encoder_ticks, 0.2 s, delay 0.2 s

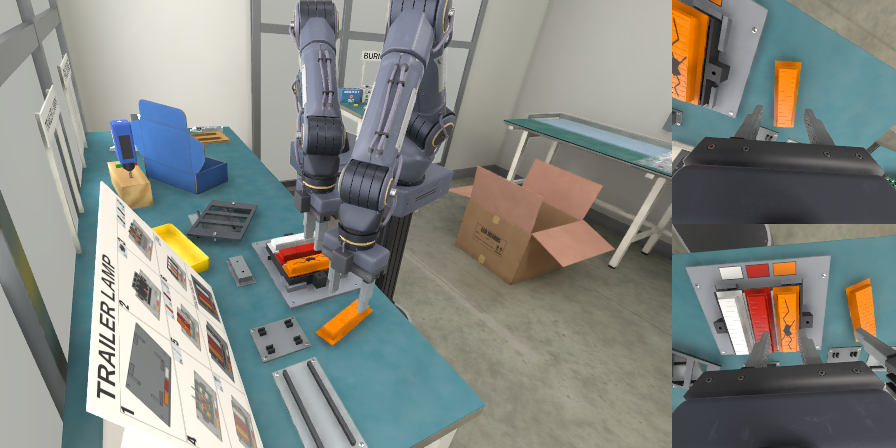R joints -50 72 -8 67 -7 57 68, 430 200 101, 0 0 -100, 29 96 0, 39. L joints -3 45 -32 94 5 39 -21, 482 350 73, 0 -1 -100, -4 100 -1, 59. Torso joints 560. Base. Camera 912 661 525, -66 -56 -50, -68 72 10
1473,2863,1955,2805,1966,2696,2825,39,2017,2558,1689,3114,2104,2492,1808,59,560,0,0,2048

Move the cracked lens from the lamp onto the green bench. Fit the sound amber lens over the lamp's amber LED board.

1476,2889,1955,2785,1969,2691,2833,39,2030,2579,1691,3112,2112,2471,1816,59,560,0,0,2048
